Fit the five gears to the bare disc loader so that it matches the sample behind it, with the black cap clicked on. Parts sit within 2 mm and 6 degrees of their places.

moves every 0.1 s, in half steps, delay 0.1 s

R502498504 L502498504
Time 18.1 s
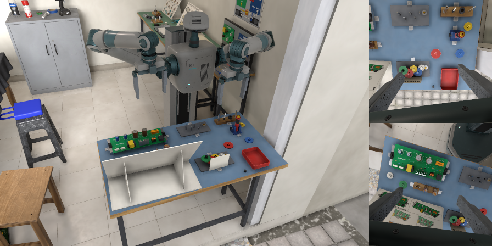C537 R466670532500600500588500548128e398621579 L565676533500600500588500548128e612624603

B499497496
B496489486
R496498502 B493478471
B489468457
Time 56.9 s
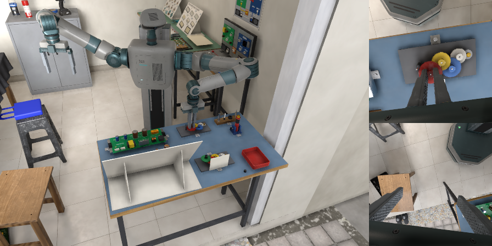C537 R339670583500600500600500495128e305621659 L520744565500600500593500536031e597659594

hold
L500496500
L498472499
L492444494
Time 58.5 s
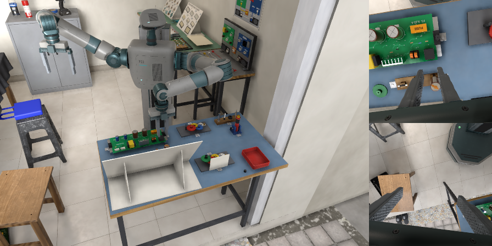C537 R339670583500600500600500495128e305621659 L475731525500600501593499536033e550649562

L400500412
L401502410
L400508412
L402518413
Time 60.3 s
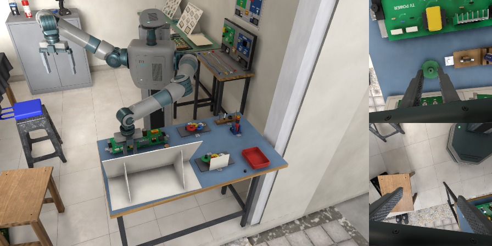C537 R339670583500600500600500495128e305621659 L441745496500600500593500536033e504667553

L504512502
L504524502
L504532502
L503528503
L501518503
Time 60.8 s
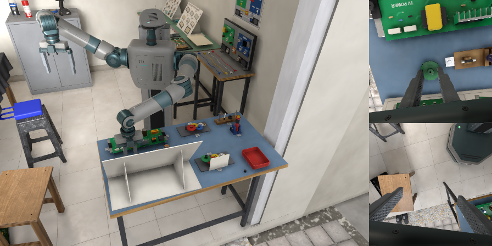C537 R339670583500600500600500495128e305621659 L441749496500600500593500536033e504669552

hold
hold
hold
L503498503500502500468
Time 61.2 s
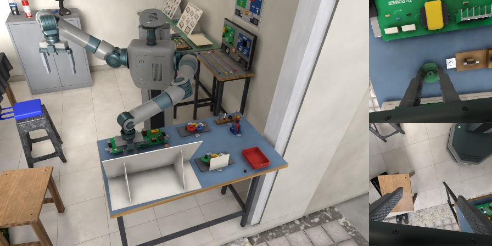C537 R339670583500600500600500495128e305621659 L441751496500600500593500536033e504670552

hold
hold
hold
L502494501
L504470502
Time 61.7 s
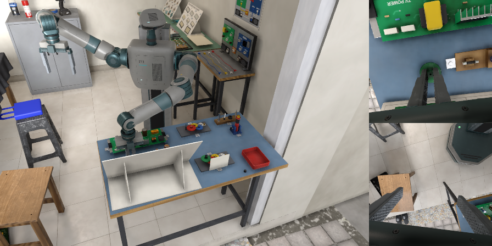C537 R339670583500600500600500495128e305621659 L441751496500600500594500535013e504670552

L506442507
L521416521e529446505
L539408540e558434507
L562420562e590430511
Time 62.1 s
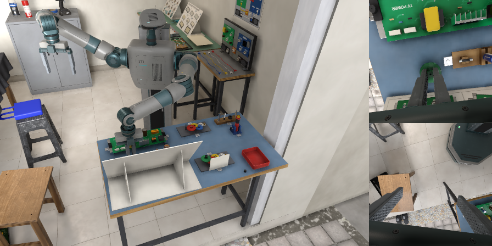C537 R339670583500600500600500495128e305621659 L443742497500600499594500535013e510662553

L577438577
L586462586
L590478590
L591490593
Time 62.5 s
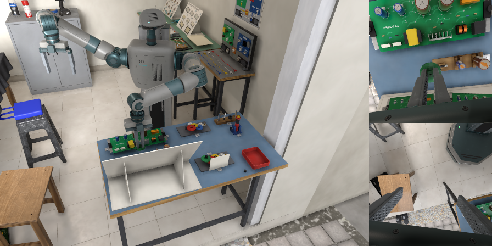C537 R339670583500600500600500495128e305621659 L455732510500600499594501535013e530652556

L593496594
L593500594
L593500594e602482541
L593500594503498499500e601486544
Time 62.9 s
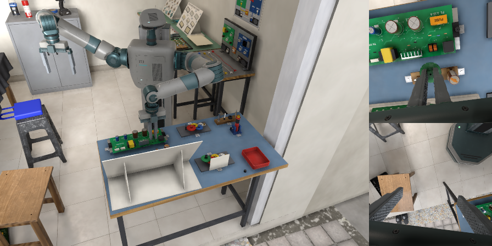C537 R339670583500600500600500495128e305621659 L471731526500600499594501535013e550649562

L591498593e599490548
L593500594e599496553
L593500594
L593502594
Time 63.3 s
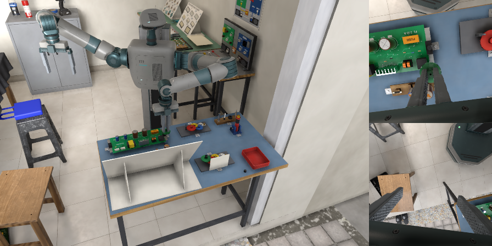C537 R339670583500600500600500495128e305621659 L487731542500600499593501536013e568647572

L591502593
L592504591
L589508590e589518570
L575520577e573520560
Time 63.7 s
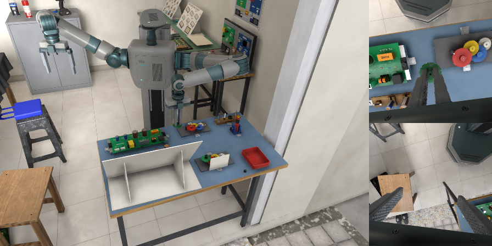C537 R339670583500600500600500495128e305621659 L503731557500600499593500536013e585649584

L555528557e552520544
L533530533
L515524516
L504514506
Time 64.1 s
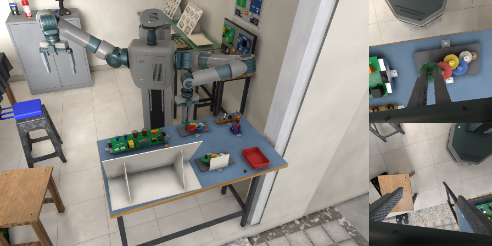C537 R339670583500600500600500495128e305621659 L512736566500600500593500536013e592652590

hold
hold
hold
hold
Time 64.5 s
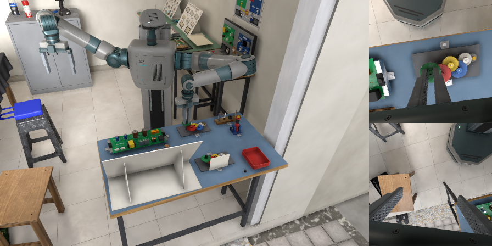C537 R339670583500600500600500495128e305621659 L512737567500600500593500536013e592653589

L499502502
L499504502
L499508502
L501510503
L502512501
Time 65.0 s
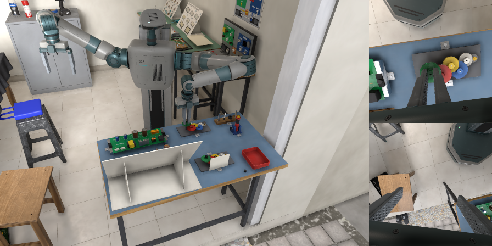C537 R339670583500600500600500495128e305621659 L512739567500600500593500536013e591653589

L502512501
L502512501
L502514501
L502514501
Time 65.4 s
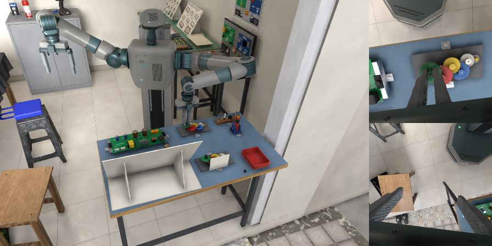C537 R339670583500600500600500495128e305621659 L512741567500600500593500536013e591655588

L502514501
L502510501
L502506501
hold
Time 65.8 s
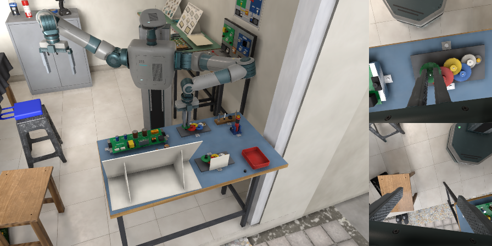C537 R339670583500600500600500495128e305621659 L512743567500600500593500536013e591656588

hold
L502500501500500500519
hold
hold
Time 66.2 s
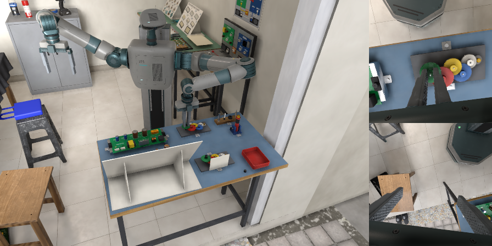C537 R339670583500600500600500495128e305621659 L512743567500600500593500536032e591656588

hold
hold
L502478501
L507452499
L531436481e522476532
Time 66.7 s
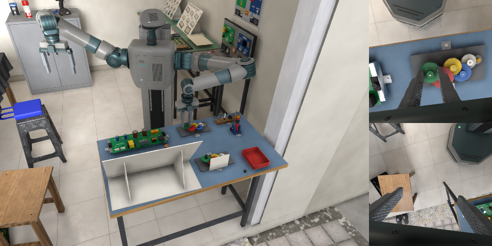C537 R339670583500600500600500495128e305621659 L512742566500600500593500536032e592655589

L562440461e538482551
L588456439
L601474430
L605486425
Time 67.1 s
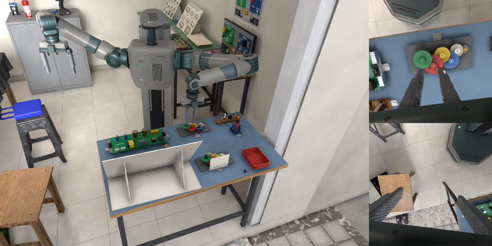C537 R339670583500600500600500495128e305621659 L522732559500600500593500536032e599654598

L605494421498500499500
L604498418e519516522
L602498417e510510511
L599498414
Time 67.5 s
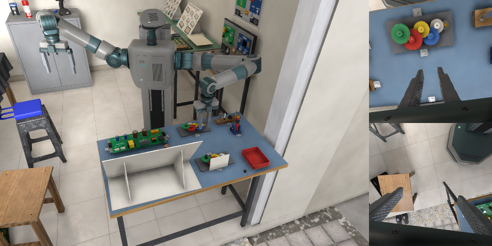C537 R339670583500600500600500495128e305621659 L540731545499600501593501536032e603657603

L597498410
L592500406
L589500403
L586500401
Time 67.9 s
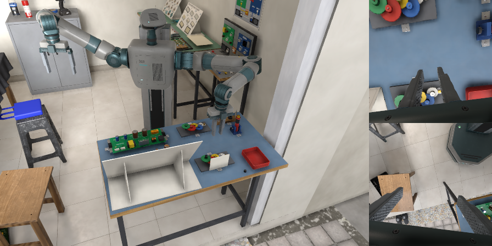C537 R339670583500600500600500495128e305621659 L557731529499600501593501536032e602659600

L583500397e461498447
L577500395
L575502391
L569506393
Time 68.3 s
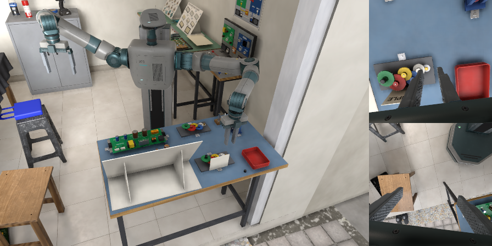C537 R339670583500600500600500495128e305621659 L572731511499600501593501536032e595659591

L566514396
L559528406
L549544417
L539554434
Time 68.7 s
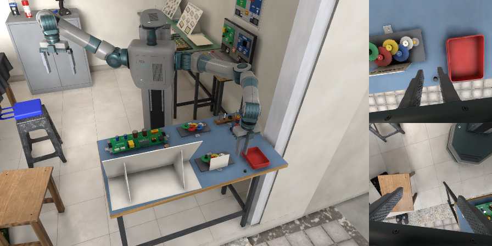C537 R339670583500600500600500495128e305621659 L583734493499600501593501536032e582665576

L525560456
L513554477
L503534493
hold
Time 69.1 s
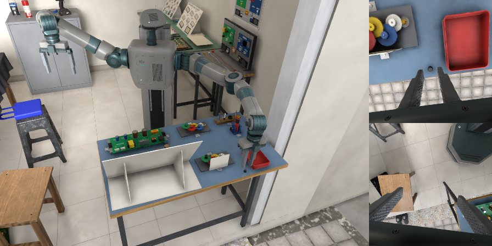C537 R339670583500600500600500495128e305621659 L588744486499600500593500536032e574672570

L499502502
hold
hold
hold
